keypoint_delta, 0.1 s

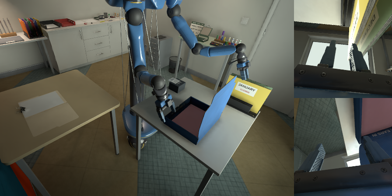R 157 652 701, 36 93 -12, 69 -17 70, 90. L 781 581 1070, 33 85 -40, 78 -1 62, 33. Base. Camera 856, 3 60 80, 100 -5 0

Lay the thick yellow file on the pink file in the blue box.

R500500500 L538491495501502511515501509 B500500500
